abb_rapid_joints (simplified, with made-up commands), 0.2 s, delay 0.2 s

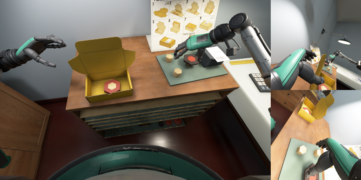R joints 40 43 -24 83 79 -80 -68, 547 -263 948, 20 -4 -98, 20 98 0, 96, tips 15 -10 124, 21 104 125, 4 105 125, -13 105 122, -27 100 105. L joints 20 40 6 69 130 -88 -30, 465 314 1046, -20 -94 -28, -81 31 -49, 79, tips 15 0 124, 21 -94 126, 4 -94 125, -13 -95 122, -27 -92 108. Torso joints 316. Base. Head 0 54. Camera 96 0 1358, 53 0 -84, 0 -100 0
T_ROB_R: MoveAbsJ [40.4,42.6,-23.9,82.8,79.2,-79.6,-68.4], v10, fine, tool0;
T_ROB_R: g_MoveTo 96.0;
T_ROB_R: Set_thumb [15.5,-10.3,123.6];
T_ROB_R: Set_index [21.4,104.2,124.8];
T_ROB_R: Set_middle [3.7,104.9,125.3];
T_ROB_R: Set_ring [-12.6,105.2,121.5];
T_ROB_R: Set_little [-27.4,99.7,104.7];
T_ROB_L: MoveAbsJ [20.4,40.4,6.2,68.8,129.9,-88.5,-29.7], v10, fine, tool0;
T_ROB_L: g_MoveTo 79.5;
T_ROB_L: Set_thumb [14.8,0.4,124.5];
T_ROB_L: Set_index [21.1,-94.0,125.6];
T_ROB_L: Set_middle [4.2,-94.2,125.3];
T_ROB_L: Set_ring [-12.9,-94.6,121.7];
T_ROB_L: Set_little [-26.9,-92.0,108.1];
Set_torso [316.1];
Set_base [0.0,0.0,0.0];
Set_head [0.0,54.4];

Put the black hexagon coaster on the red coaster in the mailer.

T_ROB_R: MoveAbsJ [51.1,38.3,-25.3,62.2,77.4,-80.2,-78.0], v500, fine, tool0;
T_ROB_R: Set_thumb [15.5,-10.9,123.4];
T_ROB_R: Set_index [21.4,104.1,124.8];
T_ROB_R: Set_middle [3.7,105.1,125.3];
T_ROB_R: Set_little [-28.3,103.1,102.5];
T_ROB_L: MoveAbsJ [19.6,38.9,6.1,71.0,129.6,-85.8,-28.3], v50, fine, tool0;
T_ROB_L: g_MoveTo 79.9;
T_ROB_L: Set_thumb [14.9,0.9,124.2];
T_ROB_L: Set_middle [4.4,-95.1,125.3];
T_ROB_L: Set_ring [-12.9,-94.8,121.7];
T_ROB_L: Set_little [-27.9,-95.5,106.5];
Set_base [0.0,-0.1,0.0];
